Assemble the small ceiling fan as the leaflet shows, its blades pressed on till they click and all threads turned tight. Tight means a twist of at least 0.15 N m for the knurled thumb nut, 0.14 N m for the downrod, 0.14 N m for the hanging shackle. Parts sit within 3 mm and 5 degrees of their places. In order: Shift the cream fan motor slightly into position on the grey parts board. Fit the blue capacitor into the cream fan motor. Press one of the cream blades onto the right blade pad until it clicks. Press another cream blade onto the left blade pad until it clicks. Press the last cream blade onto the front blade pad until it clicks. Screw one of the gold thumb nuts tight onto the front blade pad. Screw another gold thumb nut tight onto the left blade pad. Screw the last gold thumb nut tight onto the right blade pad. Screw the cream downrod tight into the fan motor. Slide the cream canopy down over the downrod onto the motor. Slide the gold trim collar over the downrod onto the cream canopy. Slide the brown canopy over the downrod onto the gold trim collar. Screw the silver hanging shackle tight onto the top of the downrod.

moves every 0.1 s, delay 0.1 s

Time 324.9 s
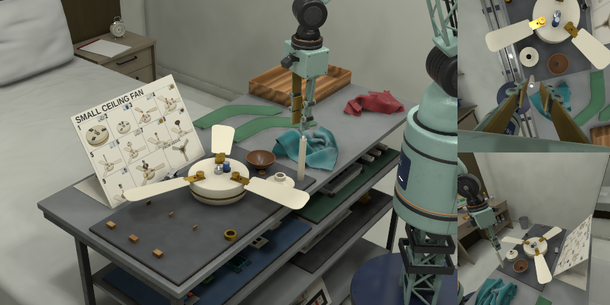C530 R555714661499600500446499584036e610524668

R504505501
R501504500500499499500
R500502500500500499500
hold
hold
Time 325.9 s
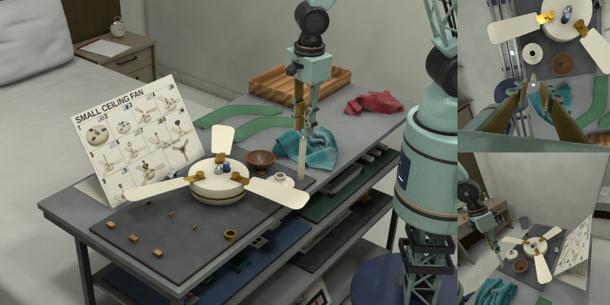C530 R557721662500600500444500583036e603528667

R500529500
R500529500
R500529500
R500527500
R500519500
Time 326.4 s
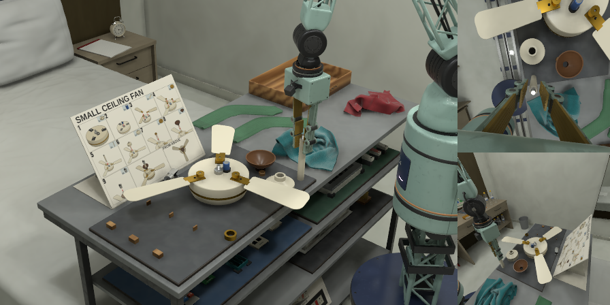C530 R557737662501600500444500583036e584537665

R500509500
hold
R501500500
R501500500
hold
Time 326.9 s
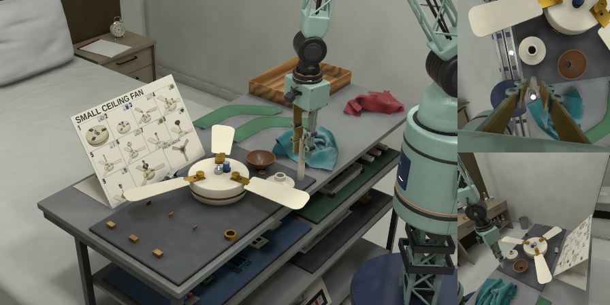C530 R557739662500600500444500583036e582539665

R500500500500500500473
hold
hold
hold
hold
hold
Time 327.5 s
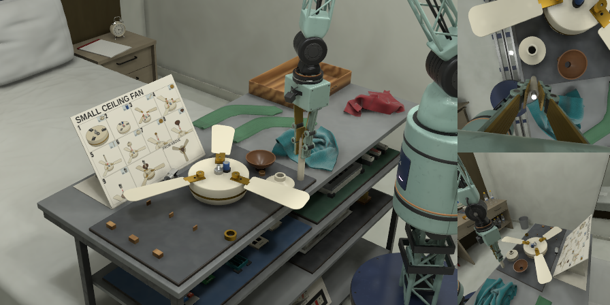C530 R557739662500600500444500583021e582539665

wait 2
R500496500
R499491500
R499483500500499500500
R498478499500497500500
R494474498500492500500
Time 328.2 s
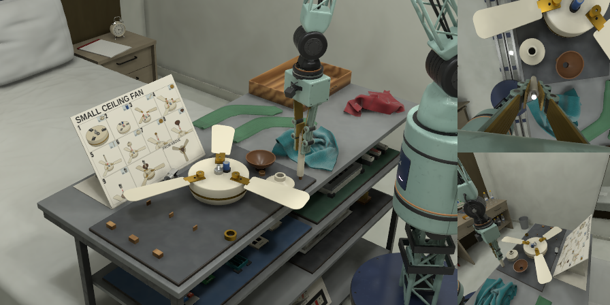C530 R556732662500600500442500581021e589534666

R487473496500485500500
R479474494500476499500
R473477493500469499500
R468480492500465500500
R466482491500463501500
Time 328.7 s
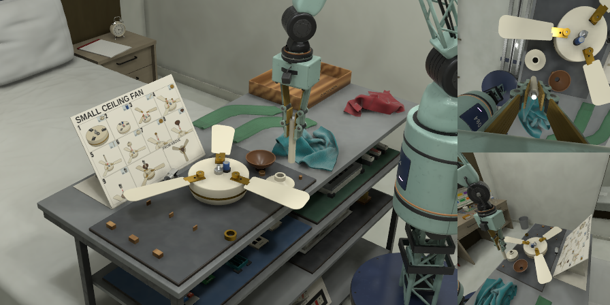C530 R545719658501600500411501545021e598530665

R465483491500462501500
R465485491499461501500
R465486490499461501500
R464487490499462501500
R463489490500462501500
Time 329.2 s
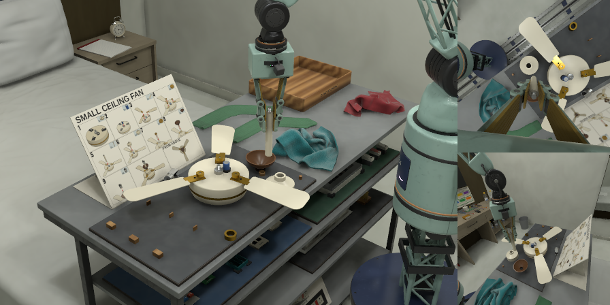C530 R525710653501600500404502472021e595532663

R463491490500462502500
R463493490499462502500
R463494490499461501500
R462496490499461501500
R462498490499463502500
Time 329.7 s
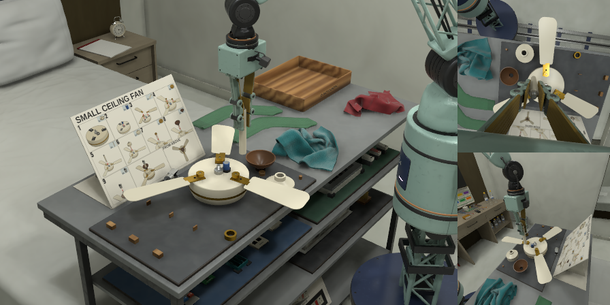C530 R505707647502600500448501414021e585538661

R466502491499467502500
R473507492500472502500
R481511494500480502500
R488512497500488502500
R494510499499494502500
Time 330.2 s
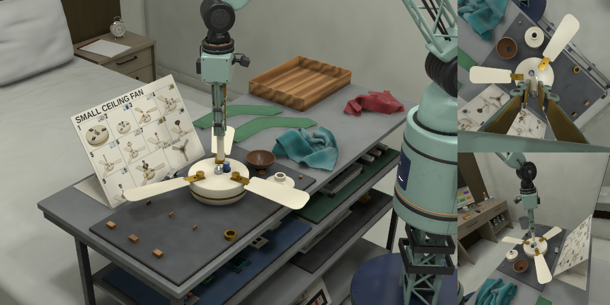C530 R492711643501600501492501400021e575544658

R499507500
R501503500
hold
hold
hold
R500500500
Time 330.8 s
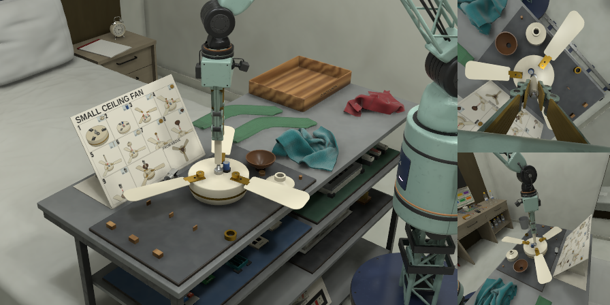C530 R491713643500600500494500400021e574545658

R500501500
R500503500
R501504500
R501504500
R500504500
R500504500
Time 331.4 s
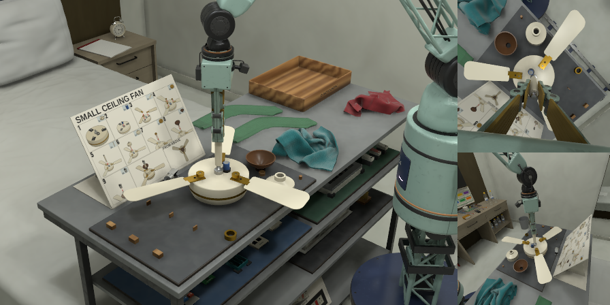C530 R491715643500600500494500400021e573546658

R500505500
R500504500
R500504500
R500504500
hold
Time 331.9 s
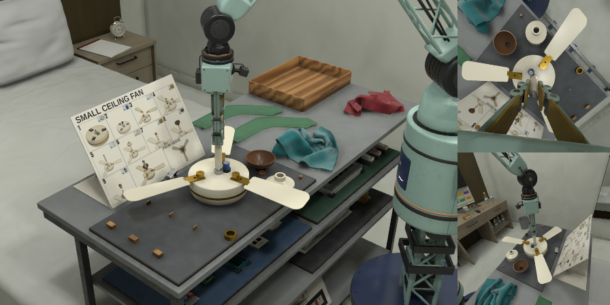C530 R491717643500600500494500400021e572547657

R500500500
hold
hold
hold
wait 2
R500500499500517500500
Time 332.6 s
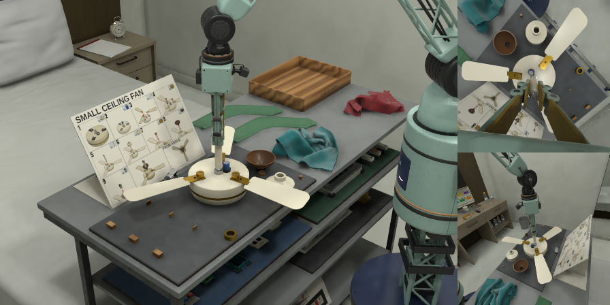C530 R491717643500600500494500400021e572547657

R500500499500534500500
R500500500500540500500
R500500500500541500500
R500500500500540500500
R500500499500539500500
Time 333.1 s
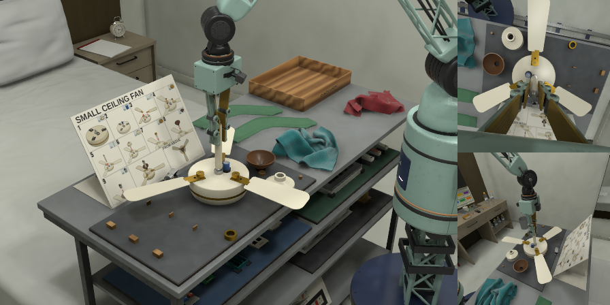C530 R491717643500600500429500429021e572547657

R500500500500540500500
R500500500500540500500
R500500500500540500500
R500500500500540500500
R500500500499540500500
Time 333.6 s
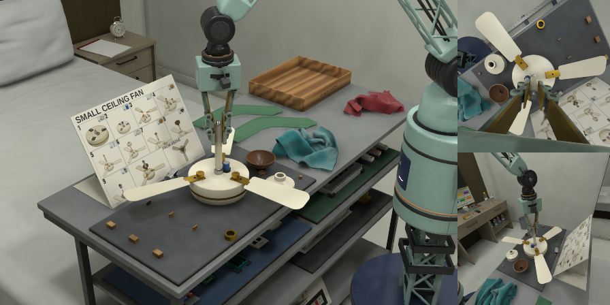C530 R491717643500600501400500499021e572547657

R500500500499540500500
R500500500500540500500
R500500500500540500500
R500500500500540500500
R500500500500540500500
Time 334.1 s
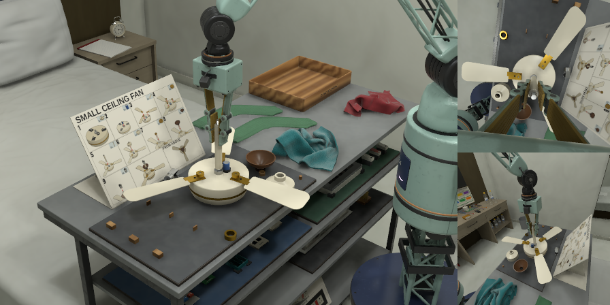C530 R491717643500600500428500569021e571547657

R500500500500539500500
R500500500500539500500
R500500500500540500500
R500500500500540500500
R500500500500540500500
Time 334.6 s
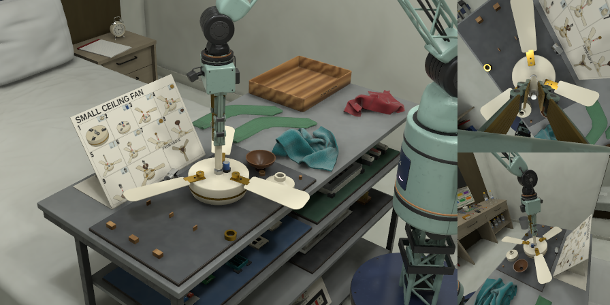C530 R491717643500600500496500600021e571547657

R500500500500540500500
R500500500500540501500
R500500500500540500500
R500500500500539500500
R500500500500539500500
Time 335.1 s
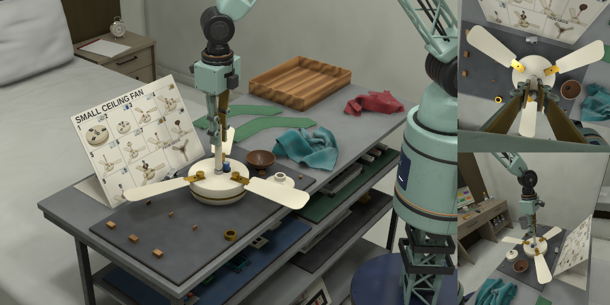C530 R491717643500600500566500575021e571547657

R500500500500540500500
R500500500500540500500
R500500500500540500500
R500500500500539500500
R500500500500540500500
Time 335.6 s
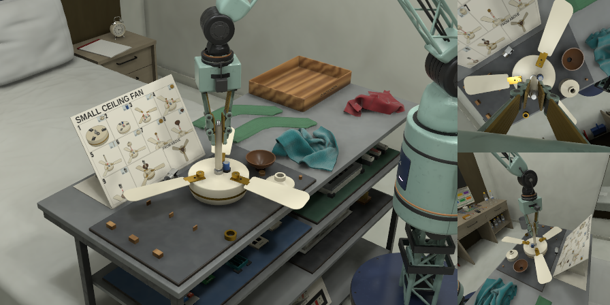C530 R491717643500600500600500508021e571547657

R500500500500540500500
R500500500500540500500
R500500500500540500500
R500500500500540500500
R500500500500540500500
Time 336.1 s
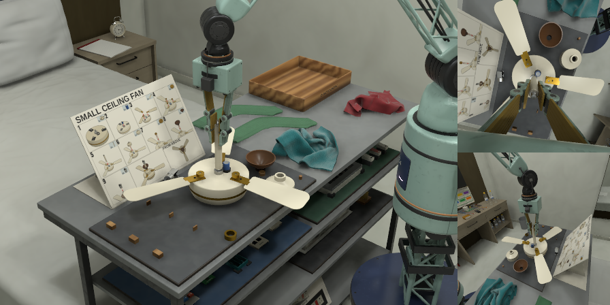C530 R491717643500600500576500436021e571547657

R500500499500540500500
R500500499500535500510
R500500500500520500509
R500500500
hold
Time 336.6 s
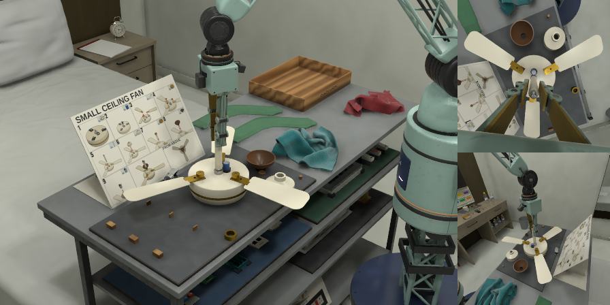C530 R491717643500600500537500407030e571547657

R500500500500494500500
R500500500500479500500
R500500500500465500500
R500500500500460500500
R500500500500460500500
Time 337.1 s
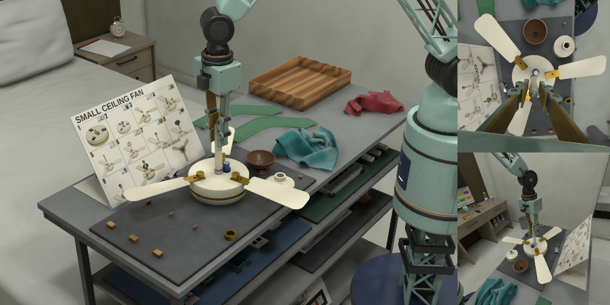C530 R491717643500600500574500432030e571547657

R500500500500460500500
R500500500500460500500
R500500500500459500500
R500500500500459500500
R500500500500460500500
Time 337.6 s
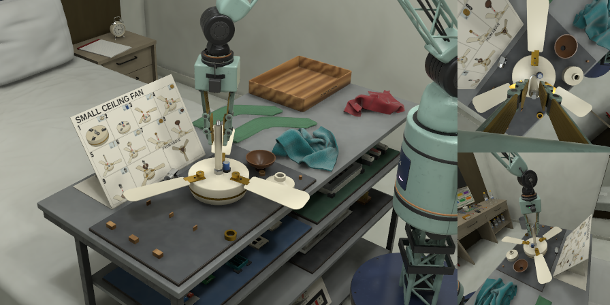C530 R491717643500600500600500504030e571547657

R500500500500460500500
R500500500500460500500
R500500500500460500500
R500500500500460499500
R500500500500460499500
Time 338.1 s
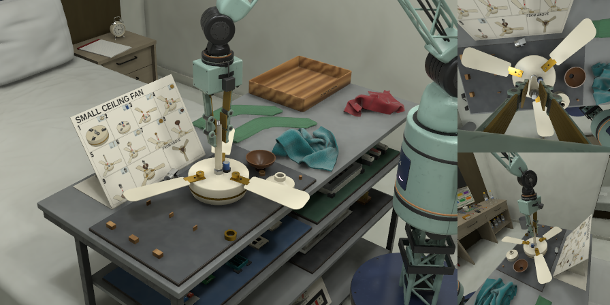C530 R491717643500600500569500573030e571547657

R500500500500460500500
R500500500500460500500
R500500500500460500500
R500500500500460500500
R501500500500460500500
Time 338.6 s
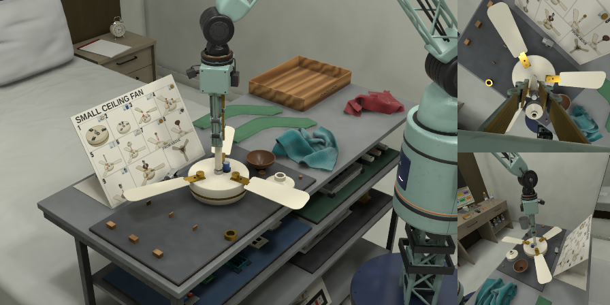C530 R491717643500600500498500600030e571547657

R500500500500460500500
R500500500500460500500
R500500500500460500500
R500500500500460500500
R500500500500460500500
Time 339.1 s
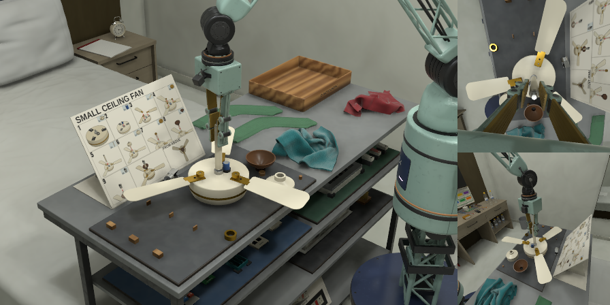C530 R491717643500600500428500570030e571547657

R500500500500460500500
R500500500500460500500
R500500500500460500500
R500500500500460500500
R500500500500460500500
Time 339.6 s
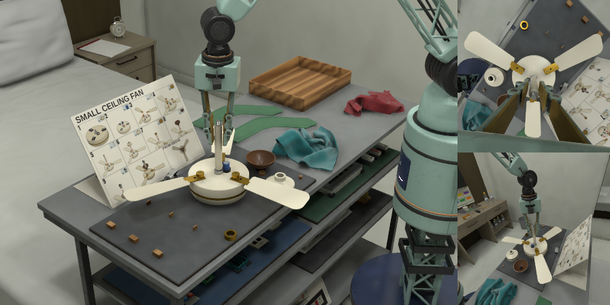C530 R491717643500600500400500500030e571547657

R500500500500460500500
R500500500500460500500
R500500500500460500500
R500500500500460500500
R500500500500460500500
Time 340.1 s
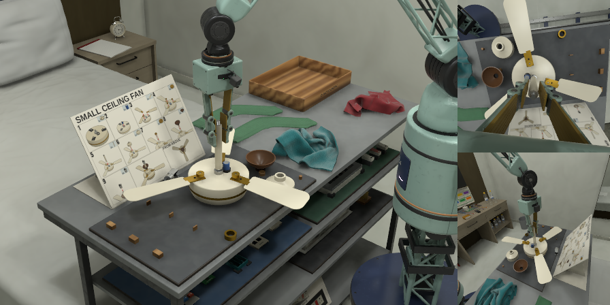C530 R491717643500600500429500430030e571547657

R500500500500460500500
R500500500500461500500
R500500501500474500500
R500500501500490500500
hold
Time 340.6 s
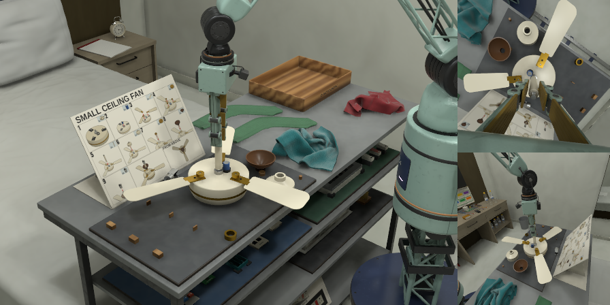C530 R491717643500600500476500403030e571547657

hold
R500500499500501500486
hold
R500500500
hold
hold
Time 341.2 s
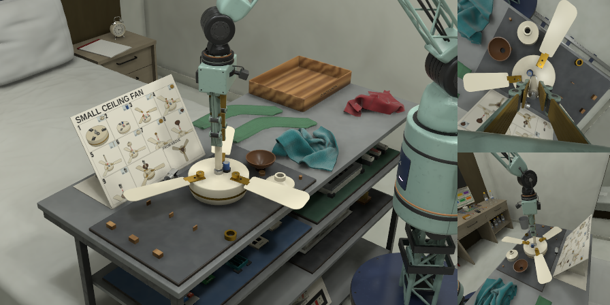C530 R491717643500600500476500403021e572547657

hold
R500500500500506500493
R500500500500522500504
R500500500500535500500
R500500500500540500500
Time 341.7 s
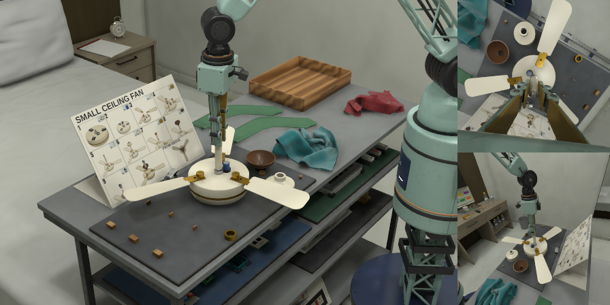C530 R491717643500600500454500411021e571547657

R500500500500541500500
R500500500500540500500
R500500500500540500500
R500500500500540500500
R500500500500540500500
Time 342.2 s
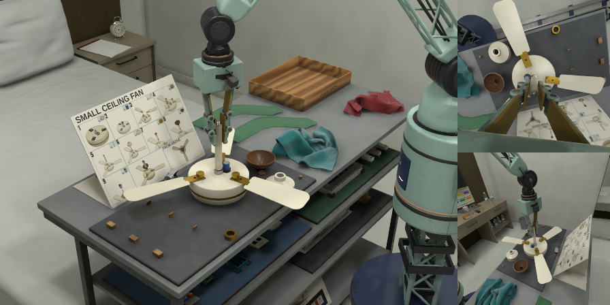C530 R491717643500600500405500469021e571547657

R500500500500540500500
R500500500500540500500
R500500500500541500500
R500500500500541500500
R500500500500540500500
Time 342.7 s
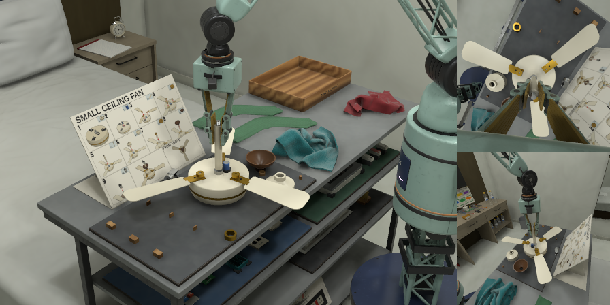C530 R491717643500600500410500545021e571547657

R500500500500540500500
R500500500500540500500
R500500500500540500500
R500500500500540500500
R500500500500540500500
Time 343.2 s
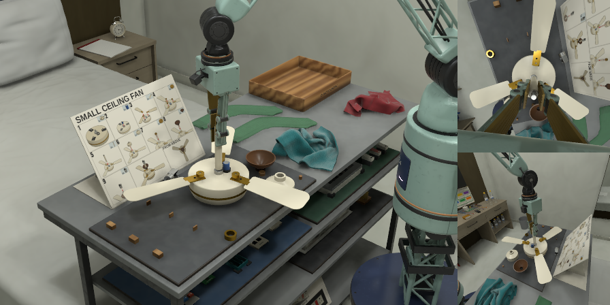C530 R491717643500600500467500594021e571547657

R500500500500540500500
R500500499500540501500
R500500499500540501500
R500500499500541500500
R500500500500540500500
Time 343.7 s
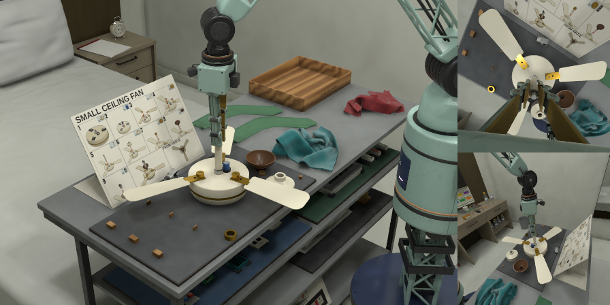C530 R491717643500600500543500590021e571547657

R500500500500540500500
R500500500500540500500
R500500499500540500500
R500500499500540500500
R500500499500540500500
